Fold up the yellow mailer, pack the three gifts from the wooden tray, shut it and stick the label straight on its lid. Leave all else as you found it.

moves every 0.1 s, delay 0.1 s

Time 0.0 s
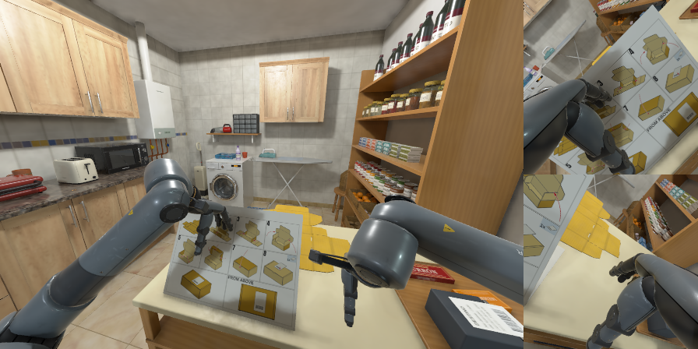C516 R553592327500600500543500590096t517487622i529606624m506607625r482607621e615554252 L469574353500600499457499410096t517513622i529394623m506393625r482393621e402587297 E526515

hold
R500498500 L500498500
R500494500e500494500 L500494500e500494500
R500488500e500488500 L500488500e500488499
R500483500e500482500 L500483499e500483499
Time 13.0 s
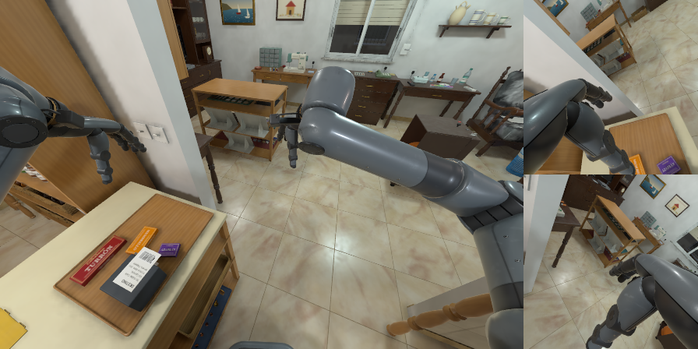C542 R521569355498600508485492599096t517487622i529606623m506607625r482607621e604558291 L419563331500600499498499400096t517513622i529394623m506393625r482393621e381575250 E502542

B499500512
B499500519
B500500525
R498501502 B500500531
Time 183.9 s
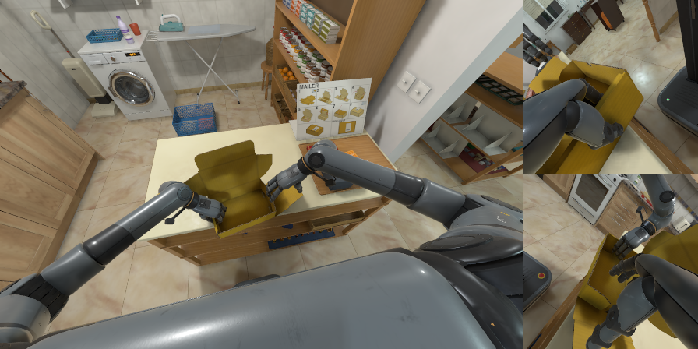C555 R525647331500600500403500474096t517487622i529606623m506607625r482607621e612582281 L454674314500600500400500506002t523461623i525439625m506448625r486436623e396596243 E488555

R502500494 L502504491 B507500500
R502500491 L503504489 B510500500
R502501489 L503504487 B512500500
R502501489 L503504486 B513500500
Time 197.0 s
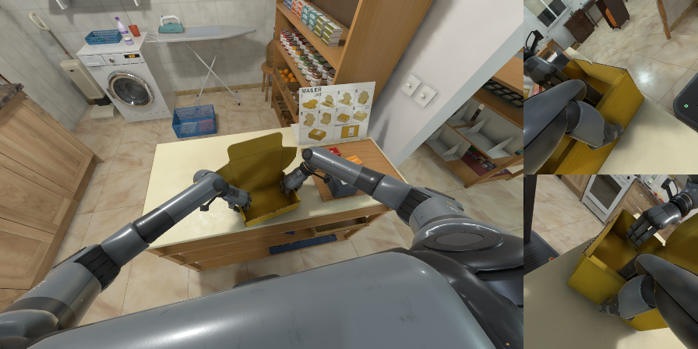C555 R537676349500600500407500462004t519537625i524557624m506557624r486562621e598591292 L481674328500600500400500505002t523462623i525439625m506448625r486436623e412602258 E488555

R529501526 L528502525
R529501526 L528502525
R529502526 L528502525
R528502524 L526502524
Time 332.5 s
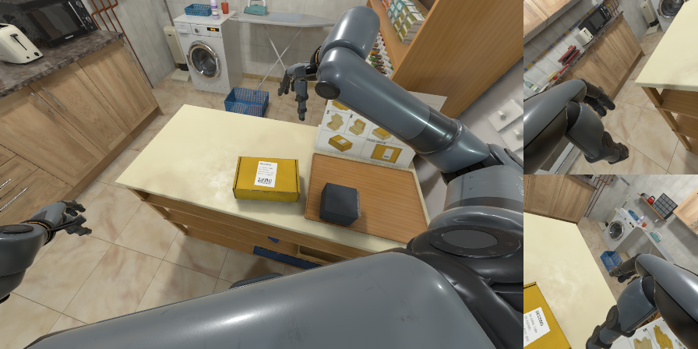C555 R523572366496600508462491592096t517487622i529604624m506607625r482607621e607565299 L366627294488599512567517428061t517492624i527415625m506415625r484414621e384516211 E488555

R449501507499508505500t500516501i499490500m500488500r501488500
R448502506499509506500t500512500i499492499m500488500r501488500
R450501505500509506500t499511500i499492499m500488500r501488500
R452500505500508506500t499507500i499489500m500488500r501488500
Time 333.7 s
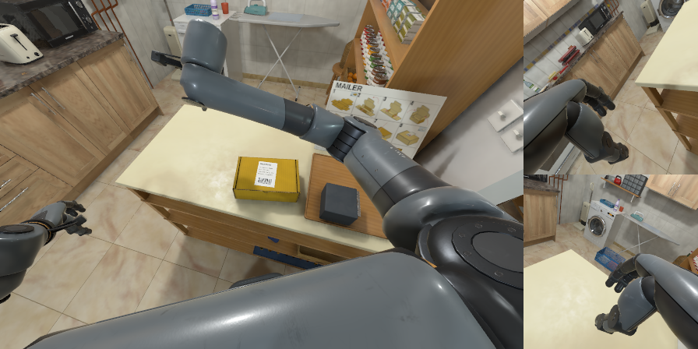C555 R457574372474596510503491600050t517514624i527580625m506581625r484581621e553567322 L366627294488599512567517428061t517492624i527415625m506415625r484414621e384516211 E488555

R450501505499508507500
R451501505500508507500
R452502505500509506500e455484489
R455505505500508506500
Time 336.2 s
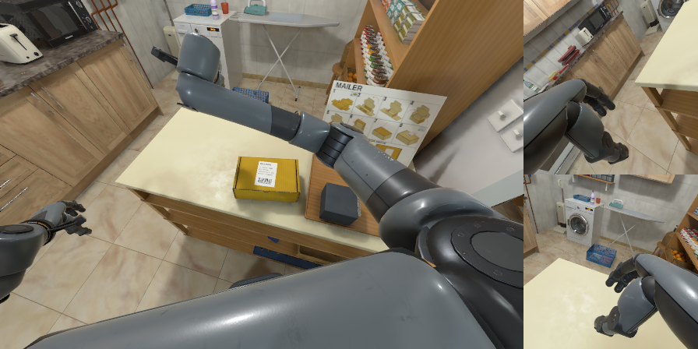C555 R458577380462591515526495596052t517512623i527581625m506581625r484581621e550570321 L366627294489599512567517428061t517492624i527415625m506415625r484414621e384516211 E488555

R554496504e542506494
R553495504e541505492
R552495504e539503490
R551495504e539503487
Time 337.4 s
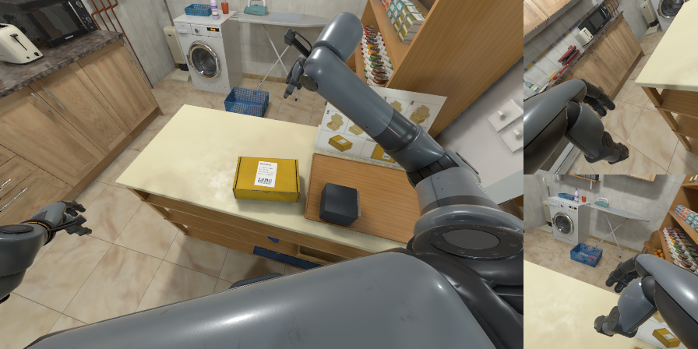C555 R526572386462591515526495596052t517512623i527581625m506581625r484581621e599574303 L366627294488599512567517428061t517492624i527415625m506415625r484414621e384516211 E488555

R550500515e519493484
R549501517
R548501517
R549501517
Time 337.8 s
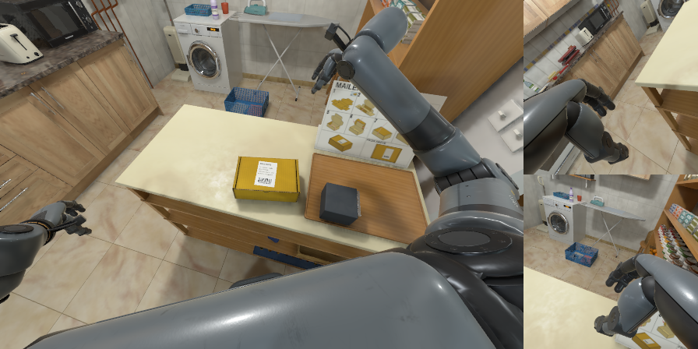C555 R549571393462591515526496596052t517512623i527581625m506581625r484581621e608571295 L366627294488599512567517428061t517492624i527415625m506415625r484414621e384516211 E488555

R550502517
R549502517501501499500
R549502518
R549501518
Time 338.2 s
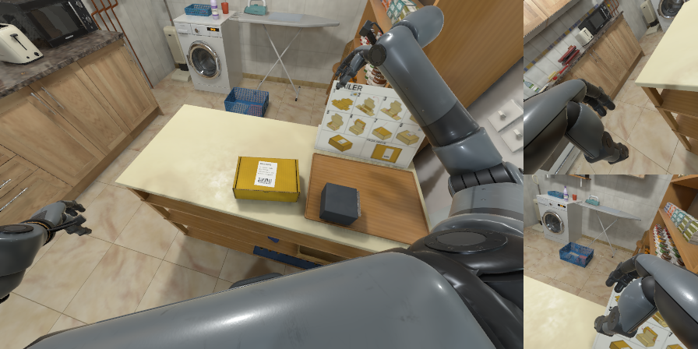C555 R570572400462591515526495596052t517512623i527581625m506581625r484581621e611569292 L366626294488599512567517428061t517492624i527415625m506415625r484414621e384516211 E488555

R549501518
R549502517
R550502517
R549502517
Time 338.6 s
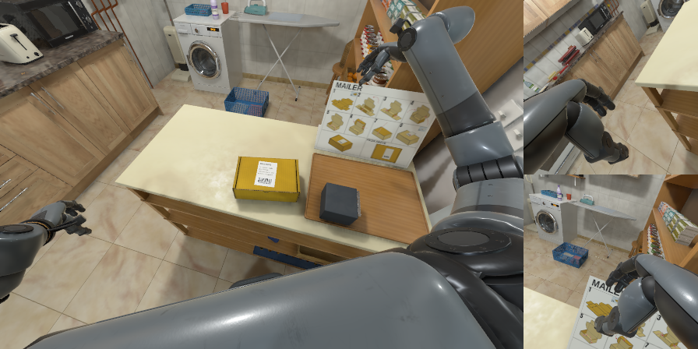C555 R592573409462591515526495596052t517512623i527581625m506581625r484581621e611566294 L366627294488599512567517428061t517492624i527415625m506415625r484414621e384516211 E488555

R549502518
R548502518
R546505517
R537514514
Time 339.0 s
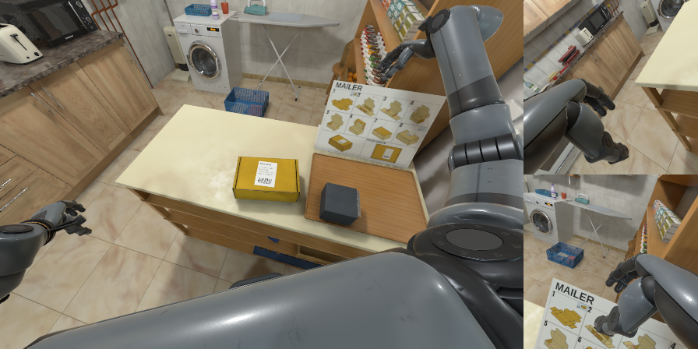C555 R613574417461591515526496596052t517512623i527581625m506581625r484581621e606559302 L366626294488599512567517428061t517492624i527415625m506415625r484414621e384516211 E488555

R526521510
R514515506
hold
R501500500
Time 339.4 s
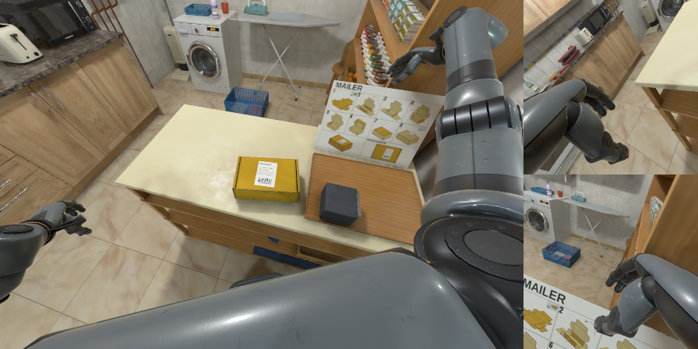C555 R625581421461591515526495596052t517512623i527581625m506581625r484581621e596549312 L366627294488599512567517428061t517492624i527415625m506415625r484414621e384516211 E488555

hold
R500501500t500503500i500497500m500497500r500497500
R500506501t500506500i500495500m500495500r500495500
R501511500i500495500m500495500r500495500
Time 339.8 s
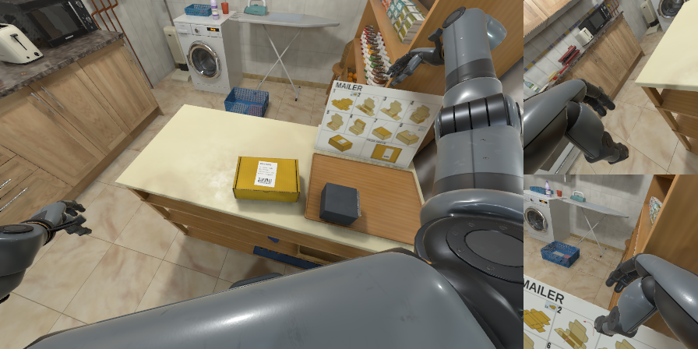C555 R626581421462591515526495596051t517513623i527580625m506580625r484581621e596549312 L366626294488599512567517428061t517492624i527415625m506415625r484414621e384516211 E488555

R502513500t500505500i499495500m500495500r500495500
R502514500t500504500i499494500m500495500r500495500
R501514500i499494500m500495500r500495500
R501514500500501500500t500503500i499494500m500495500r500495500
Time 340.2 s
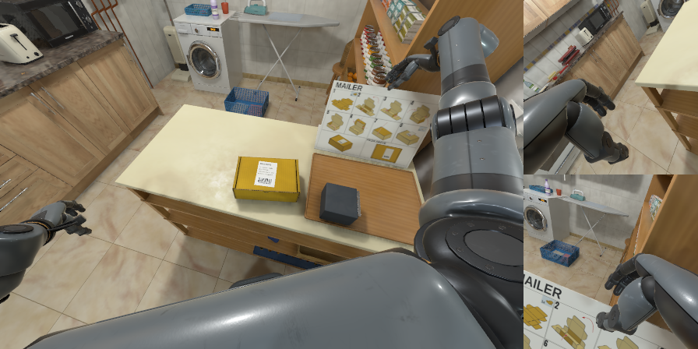C555 R626586421462591515526495596038t517519623i526573625m506574625r485574621e596550313 L366626294488599512567517428061t517492624i527415625m506415625r484414621e384516211 E488555

R502513500t500504500i499494500m500495500r500495500
R502513500t500504500i499494500m500495500r500495500
R501510500t500504500i499494500m500495500r500495500e500500500
R500507500t500504500i499494500m500495500r500495500e501501498
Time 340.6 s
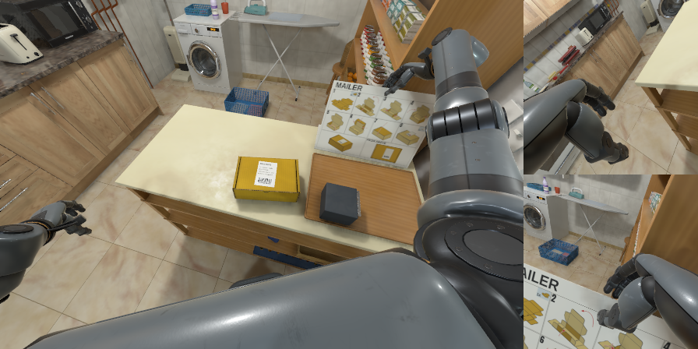C555 R627592421462591515527495596027t517523624i525565625m506567625r486568621e594551313 L366626294488599512567517428061t517492624i527415625m506415625r484414621e384516211 E488555

R501504500t500504500i499493500m500495500r500495500e499499500
Rt500504500i499493499m500495500r500495500e498498501
Rt500505500i499493499m500495500r500495500
Rt500505500i499494500m500495500r500495500
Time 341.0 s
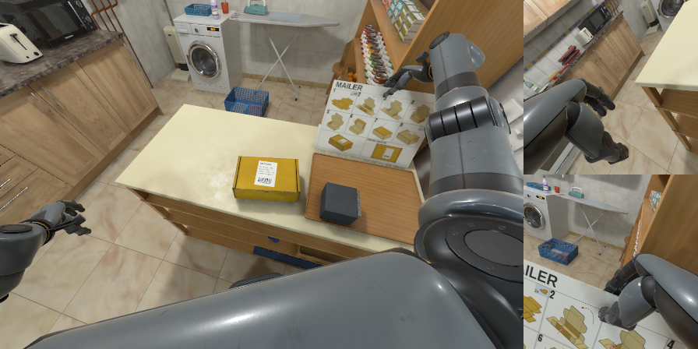C555 R627594421462591515527495596015t517528624i524557625m506561625r486561621e595551313 L366626294488599512567517428061t517492624i527415625m506415625r484414621e384515211 E488555

Rt499500500m500495500r500495500
R500500500t500499500m500495500r500495500
Rt500502500i500497499r501494500
Rt501510498i499493498m500499499r501492500
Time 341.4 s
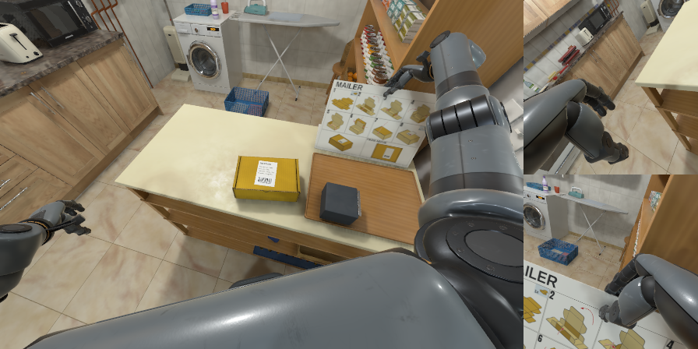C555 R627594421462591515527495596009t517528624i524554626m506555625r487555621e594550313 L366626294488599512567517428061t517492624i527415625m506415625r484414621e384515211 E488555

Rt501517495i499490496m500499498
Rt502521493i499487495m500497498
R498501500
R494499496500499500500i499486495e513527486
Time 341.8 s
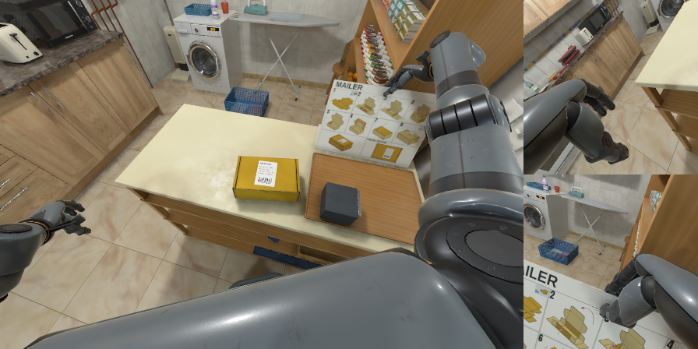C555 R627594421462591515527495596004t517532623i524552625m506552623r487548621e594550314 L366626294488599512567517428061t517492624i527415625m506415625r484414621e384515211 E488555

R496493488501499500500e520540476
R501488481e519537474
R499485479
R496482478
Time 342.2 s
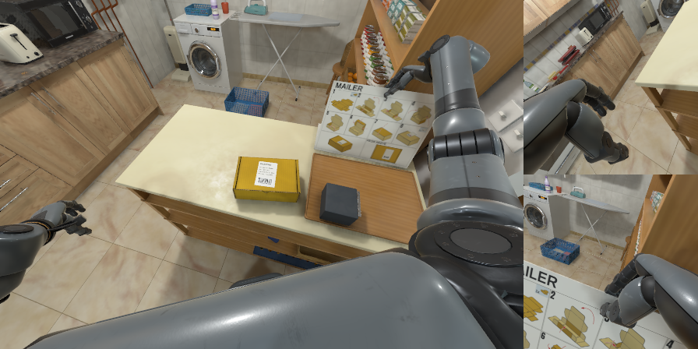C555 R625592416462591515527496596003t517532623i524552625m506550623r487547621e601564306 L366627294488599512567517427061t517492624i527415625m506415625r484414621e384516211 E488555

R494476479501500500500
R494469481
R493464484t503520494m500498500
R490461486t503519494r500497498
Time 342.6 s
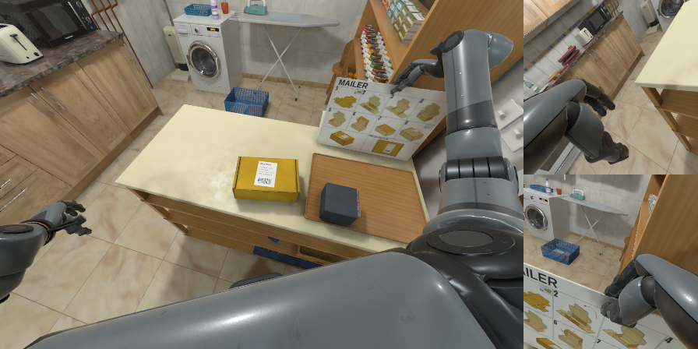C555 R623583408462591515527495596000t516534623i524549624m506550623r487548621e608569296 L366626294488599512567517428061t517492624i527415625m506415625r484414621e384516211 E488555

R483459488
R477460491
R471460493
R471463495
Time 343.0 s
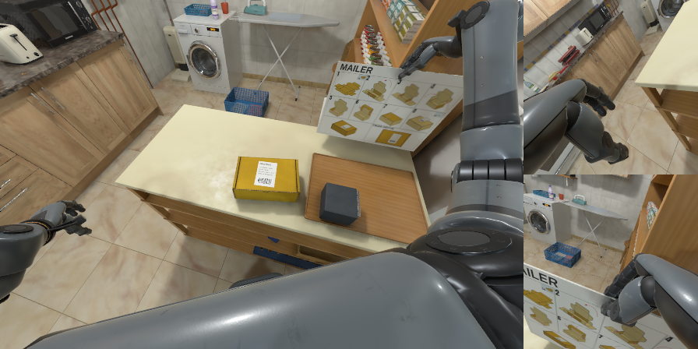C555 R617566403462591516527495596000t516534623i524549624m506550623r487548621e610567295 L366626294488599512567517428061t517492624i527415625m506415625r484414621e384516211 E488555

R481477497
hold
hold
hold
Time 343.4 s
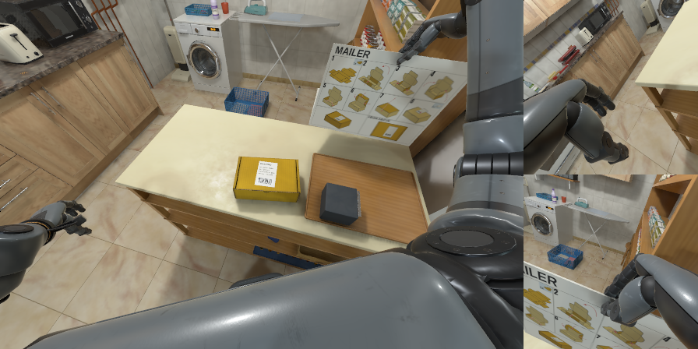C555 R609556401462591516527495596000t516534623i524549624m506550623r487548621e610565296 L366627294489599512567517428061t517492624i527415625m506415625r484414621e384516211 E488555

hold
hold
R499497499t504518494m500498498
hold
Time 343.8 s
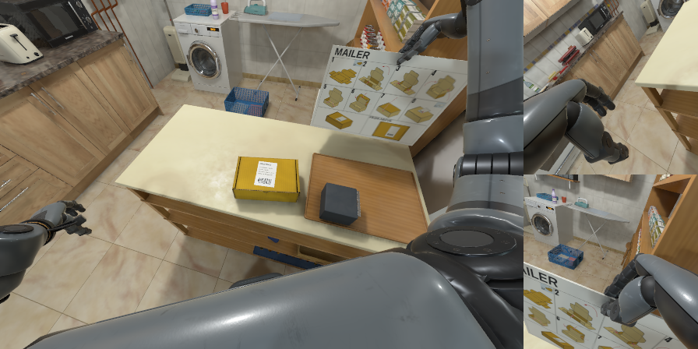C555 R609557401462591516527495596000t516534623i524549624m506550623r487548621e610565296 L366627294488599512567517428061t517492624i527415625m506415625r484414621e384516211 E488555

hold
R497499499
R477499499
R455498499
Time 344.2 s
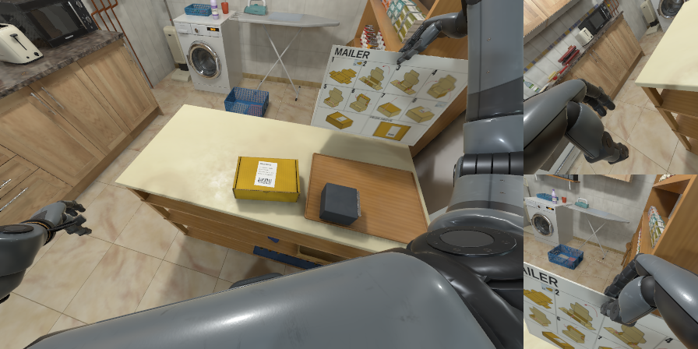C555 R608556401462591516527495596000t516534623i524549624m506549622r487547621e610565296 L366626294488599512567517428061t517492624i527415625m506415625r484414621e384516211 E488555

R445498499500499500500
R444498499
R445498499500499500500
R446498499
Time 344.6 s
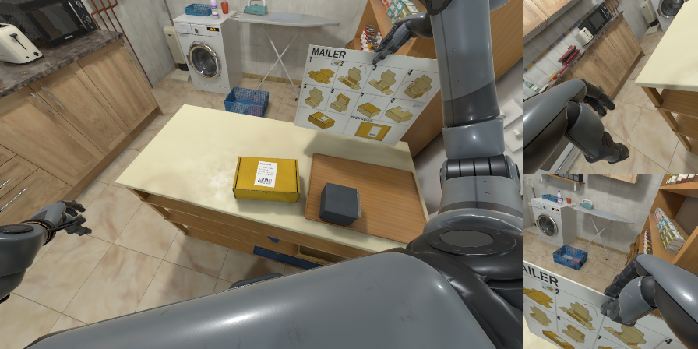C555 R587556401462591515527495596000t517534623i524549624m506549622r487547621e607569298 L366627294488599512567517428061t517492624i527415625m506415625r484414621e384516211 E488555

R446498499500499500500
R445498499
R445498499
R445498499500499501500
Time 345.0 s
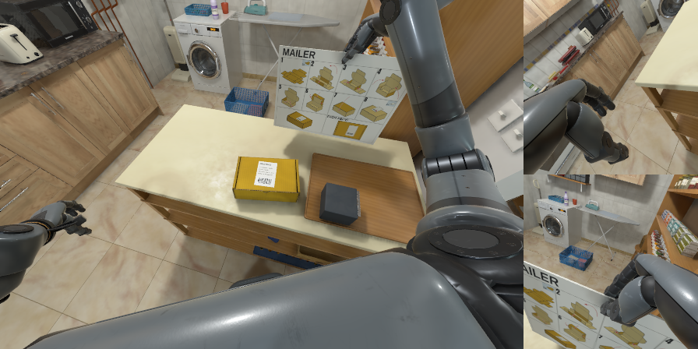C555 R563556400462591515526495596000t517534623i524549624m506549622r487547621e600571303 L366626294488599512567517428061t517492624i527415625m506415625r484414621e384516211 E488555

R446499499
R447499499
R447498499500499500500
R446498499e476494516
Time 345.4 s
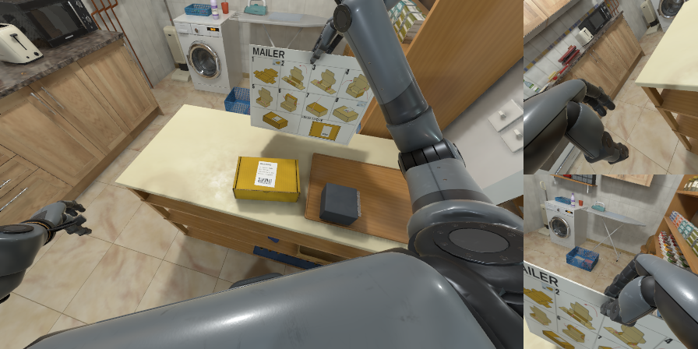C555 R539556400462591515525495597000t517534623i524549624m506549622r487547621e591571310 L366627294488599512567517428061t517492624i527415625m506415625r484414621e384516211 E488555

R446498498
R447498495
R448499490
R450499485
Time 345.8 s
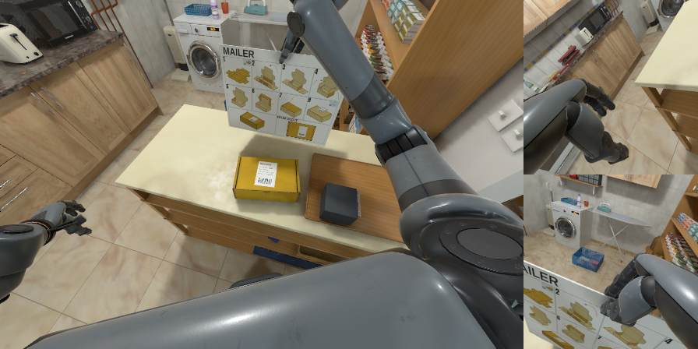C555 R515555399462591514524495597000t517534623i524549624m506549622r487547621e579568317 L366627294488599512567517428061t517492624i527415625m506415625r484414621e384516211 E488555

R450499481
R450500479
R450500479e472496506
R450500479e471494506
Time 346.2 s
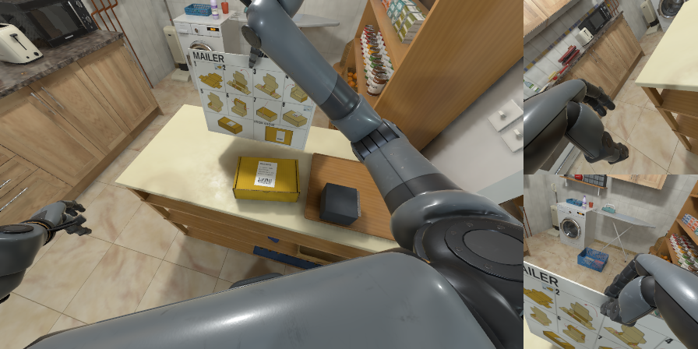C555 R493555391462591515525495597000t517534623i524549624m506549622r487547621e566568320 L366627294488599512567517428061t517492624i527415625m506415625r484414621e384516211 E488555

R451500479e468494505
R451500478e466494503
R450499478500500500500e465492501
R450500478e464490500
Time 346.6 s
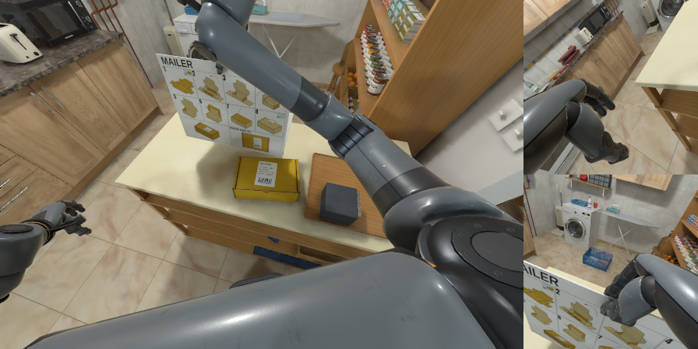C555 R471556381462591515525494597000t517534623i524549624m506549622r487547621e553566322 L366626294488599512567517428061t517492624i527415625m506415625r484414621e384516211 E488555

R450500478e463489498
R451500479500501501500e462490495
R451500478e464484495
R451500478500500500500e471472497
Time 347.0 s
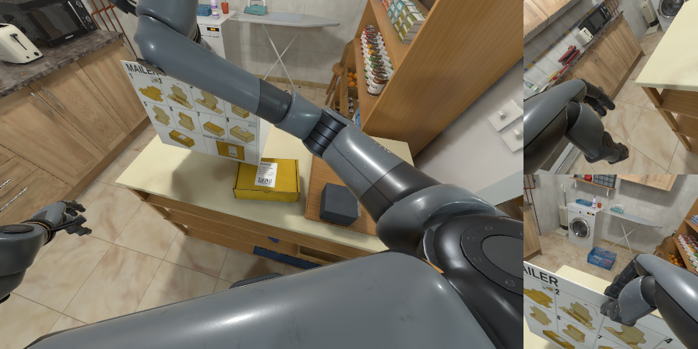C555 R448556372462591515526495597000t517534623i524549624m506549622r487547621e536561321 L366627294488599512567517428061t517492624i527415625m506415625r484414621e384516211 E488555

R451499478e473462497
R452499478e473462493
R456502480500500501500e470471489
R462505483e471483486
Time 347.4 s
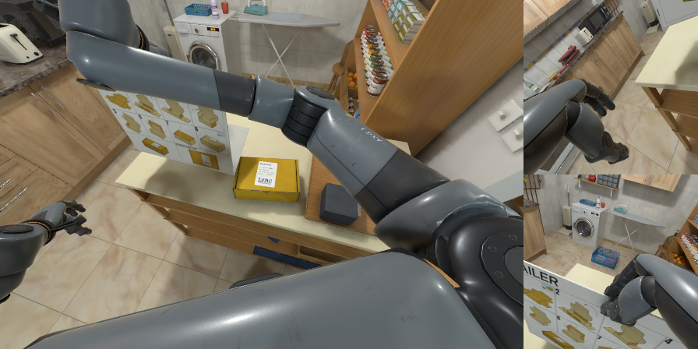C555 R427557362463591516526494596000t517534623i524549624m506549622r487547621e523547318 L366627294488599512567517428061t517492624i527415625m506415625r484414621e384516211 E488555

R474512489
R487517495
R497512499i499491496m500498499
R501503500
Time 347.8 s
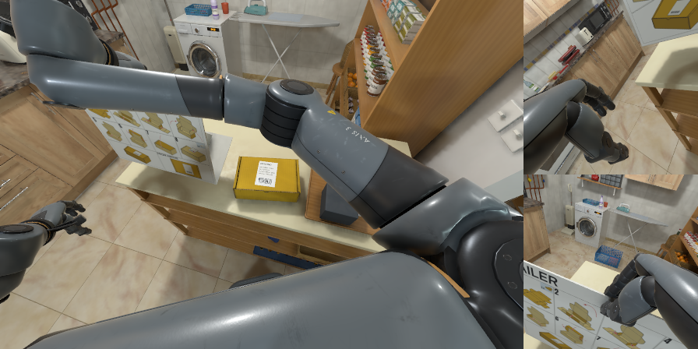C555 R415562357462591516526494596000t517534623i524549624m506549622r487547621e514544313 L366627294489599512567517428061t517492624i527415625m506415625r484414621e384516211 E488555

hold
hold
hold
hold
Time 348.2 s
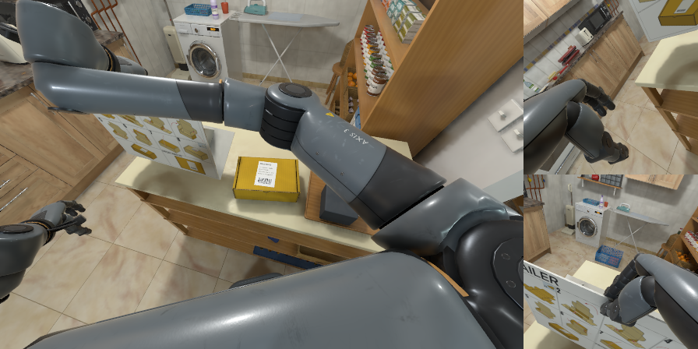C555 R414563357462591516526494596000t517534624i524548624m506549622r487547621e514545313 L366626294488599512567517428061t517492624i527415625m506415625r484414621e384516211 E488555

R500511494499499500500
R499522489499498500500
R498526486500497500500
R497525486500497500500
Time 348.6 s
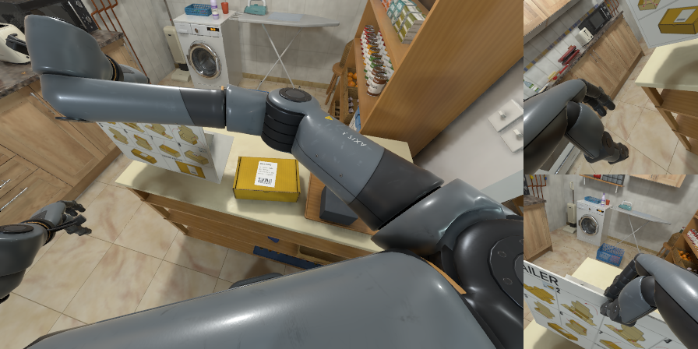C555 R414568354462591514524495597000t517534624i524548624m506549622r487547621e515548313 L366627294488599512567517428061t517492624i527415625m506415625r484414621e384516211 E488555

R498524488499497500500
R498521490499498500500e504510500
R500518494e503507500
R501514497500499500500t503520493i499493497e503505501
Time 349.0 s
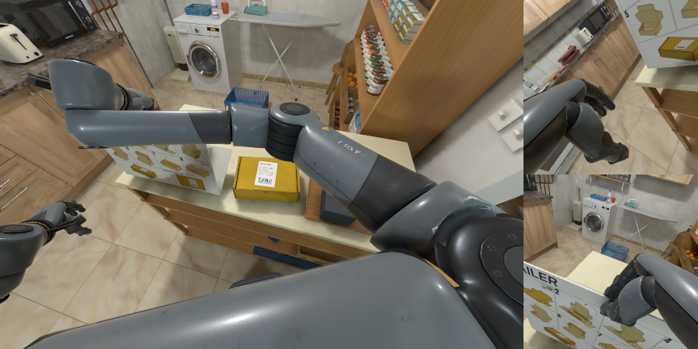C555 R413579349461591512520496598000t517534624i524548624m506549622r487547621e516554314 L366627294489599512567517428061t517492624i527415625m506415625r484414621e384516211 E488555

R501510500
R501508504499500500500
R503506509498500500500
R505505514497500501500
